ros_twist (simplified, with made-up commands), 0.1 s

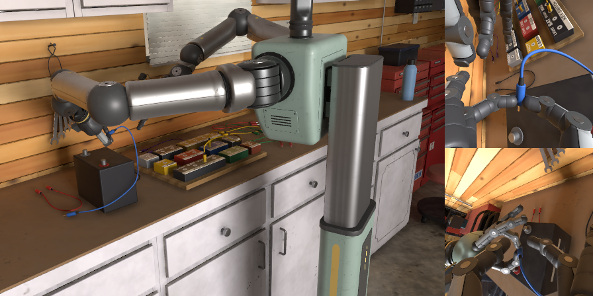R 624 141 286, 71 52 -47, 12 -76 -64, 23, tips 0 -21 145, 23 100 132, 0 20 147, -23 103 129. L 633 194 221, 12 -76 -63, -70 39 -60, 5, tips 0 13 128, 23 -77 145, 0 -10 130, -23 -89 140. Base. Camera -398 1199 658, 48 -81 -33, -86 -51 -2

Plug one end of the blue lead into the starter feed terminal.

right_twist: {linear: {x: 0.000, y: 0.000, z: 0.000}, angular: {x: 0.00, y: 0.00, z: 0.00}}
right_gripper: {position: 0.023}
right_thumb: {thumb_x: 0.000, thumb_y: 0.000, thumb_z: 0.000}
right_index: {index_x: 0.000, index_y: 0.012, index_z: 0.000}
right_middle: {middle_x: 0.000, middle_y: 0.000, middle_z: 0.000}
right_ring: {ring_x: 0.000, ring_y: 0.000, ring_z: 0.000}
left_twist: {linear: {x: 0.000, y: 0.000, z: 0.000}, angular: {x: 0.00, y: 0.00, z: 0.00}}
left_gripper: {position: 0.000}
left_thumb: {thumb_x: 0.000, thumb_y: 0.000, thumb_z: 0.000}
left_index: {index_x: 0.000, index_y: 0.000, index_z: 0.000}
left_middle: {middle_x: 0.000, middle_y: 0.000, middle_z: 0.000}
left_ring: {ring_x: 0.000, ring_y: 0.000, ring_z: 0.000}
cmd_vel: {linear: {x: 0.000, y: 0.000}, angular: {z: 0.00}}
